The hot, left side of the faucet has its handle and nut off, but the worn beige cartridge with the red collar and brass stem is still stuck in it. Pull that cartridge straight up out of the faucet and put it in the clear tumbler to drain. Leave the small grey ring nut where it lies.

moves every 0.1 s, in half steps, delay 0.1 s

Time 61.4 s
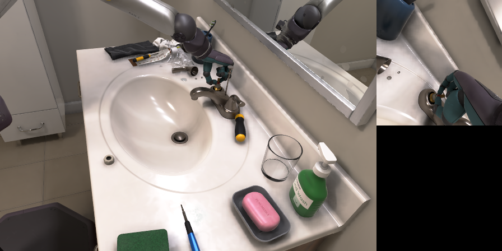C542 R535628442518597482587493548001t518534608i519555609m507545564r490543557l479541551e423541433

R485494490504502490500
R494496494503502494500
R513502505496500510500
R501498499496500507500
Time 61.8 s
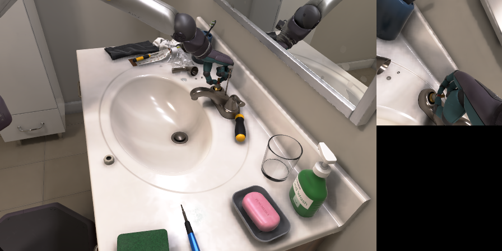C542 R535628442518597482588493547001t518534608i519555609m507545563r490543556l479541551e423541433

R483494491504500490500
R493496496503500494500
R513502505494500508500
R501498499494500506500
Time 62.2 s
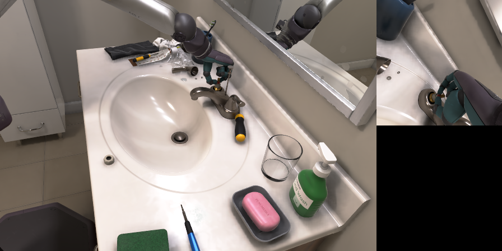C542 R535628442518597482588493548001t518534608i519555609m507545563r490543556l479541551e423541433

R482492490504500490500
R485494490507500487500
R493496496501500499500
R500498497496502507500
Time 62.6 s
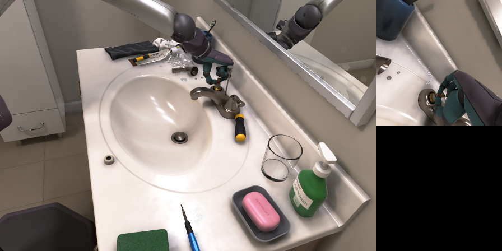C542 R535628442519597483587491548001t518535608i519556609m507545563r490543556l479541551e423540432

hold
hold
R499498499499500501500
hold
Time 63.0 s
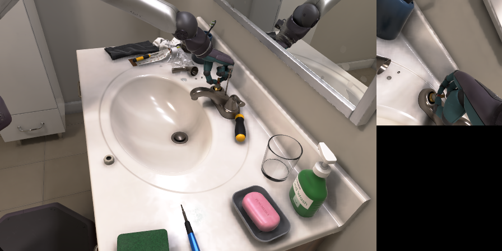C542 R535628442516597481588495547001t518534608i519555609m507545563r490543556l479541551e423542433

R497498497
hold
R497496497
R500494497
